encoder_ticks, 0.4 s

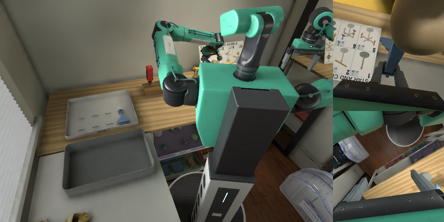R joints 133 71 -77 137 -39 112 -102, 260 -299 468, 0 0 -100, 0 100 0, 110. L joints 106 16 -110 88 73 -79 99, 713 66 264, 50 22 -84, -41 91 0, 27. Torso joints 641. Base. Camera -594 240 890, 75 5 -66, 9 -100 2
3556,2861,1170,3609,1607,3328,889,110,3257,2234,800,3049,2873,1151,3175,27,641,0,0,2048

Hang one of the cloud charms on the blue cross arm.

3556,2861,1170,3609,1607,3328,889,110,3257,2235,799,3051,2869,1153,3180,46,641,0,0,2048
